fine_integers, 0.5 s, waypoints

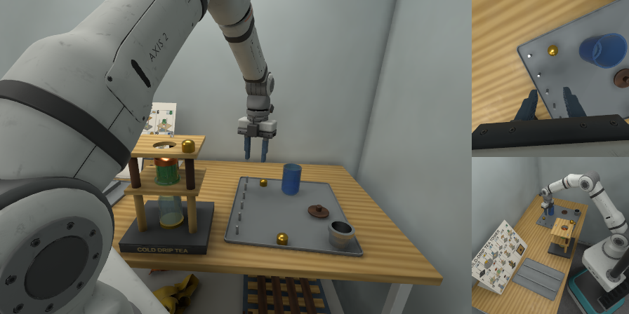R 642 206 136, -1 0 -100, 29 -96 0, 44. Base. Camera 67 -223 414, 69 62 -37, 67 -74 2
64215,20584,13613,-31046,-4656,86,4376,0,0,0

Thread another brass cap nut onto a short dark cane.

70897,21398,5407,-28348,-13518,28,4376,-16,1,0
